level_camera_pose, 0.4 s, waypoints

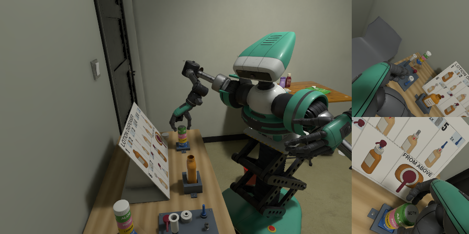R -2 503 979, 1 100 0, -100 1 -2, 52, tips 15 13 124, 23 80 125, 6 80 126, -10 40 66, -22 39 59. L 323 318 547, -74 35 58, 54 -21 81, 96, tips 15 12 123, 21 -106 124, 4 -106 125, -13 -107 122, -28 -104 102. Base. Camera 623, -3 41 91, 100 6 0
R499626495501600500400501498052t500500500i500500500m500500500r500500500l500500500 L581579387426535558554479581096t500500500i500500500m500500500r500500500l500500500 B500500500

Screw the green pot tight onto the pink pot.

R500626495501600500440501420052t500501500
